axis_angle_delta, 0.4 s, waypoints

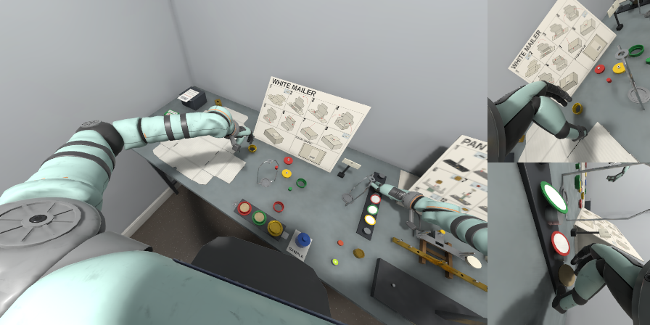R 560 -419 15, 65 -9 -75, 30 94 15, 30, tips 13 10 91, 13 69 92, 5 36 62. L 507 155 157, 0 0 -100, -89 45 0, 53, tips 13 -6 104, 17 -72 105, 3 -72 105. Base. Head 17 52. Camera 95 22 656, 55 18 -82, 29 -96 -2

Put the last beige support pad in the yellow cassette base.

right position: 0.1 0.0 0.0; rotation: -0.75 -0.05 -0.66 0.1; gripper: 2.5; thumb: 0.1 0.4 0.0; index: 0.1 -0.5 0.0; middle: 0.0 0.0 0.0
left position: 0.0 0.0 0.0; gripper: 5.3; thumb: 0.0 0.0 0.0; index: 0.0 0.0 0.0; middle: 0.0 0.0 0.0
base: 0.0 0.0 0.0
